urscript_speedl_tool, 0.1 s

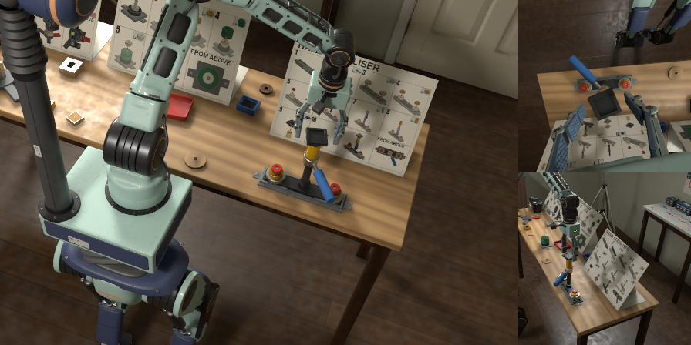R 277 1180 1098, 0 100 0, -99 0 15, 86. Base. Camera 1425, 8 77 63, 99 -11 0

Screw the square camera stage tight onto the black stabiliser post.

speedl(in_tool([0.006, 0.003, 0.000, 0.00, 0.00, -2.06]), a=5)
rq_move(96)
set_base([0.000, 0.000, 0.00])
